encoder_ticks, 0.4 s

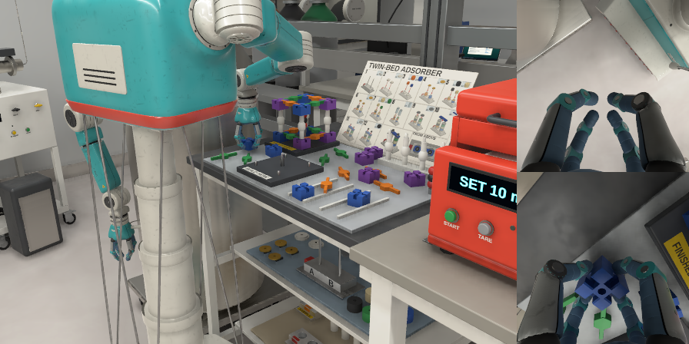R joints 73 5 -89 65 -103 70 -5, 416 46 896, 1 0 -100, -14 -99 0, 35, tips 0 -25 122, 24 0 123, 0 23 122, -24 0 123. L joints 6 30 -89 50 -163 21 -15, 82 341 532, 0 0 -100, 0 -100 0, 20, tips 0 17 123, 17 0 123, 0 -17 123, -17 0 123. Torso joints 590. Base. Camera -755 -1005 1361, 71 62 -34, 64 -76 -4
2884,2100,1034,2786,871,2847,1995,35,0,-25,122,24,0,123,0,23,122,-24,0,123,2114,2390,1035,2618,194,2286,1876,20,0,17,123,17,0,123,0,-17,123,-17,0,123,590,0,0,2048

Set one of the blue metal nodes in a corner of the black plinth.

2889,2216,1022,3019,842,2871,2137,20,0,-14,118,8,0,116,0,8,116,-8,0,115,2114,2390,1035,2618,194,2286,1876,20,0,17,123,17,0,123,0,-16,123,-17,0,123,590,0,0,2048
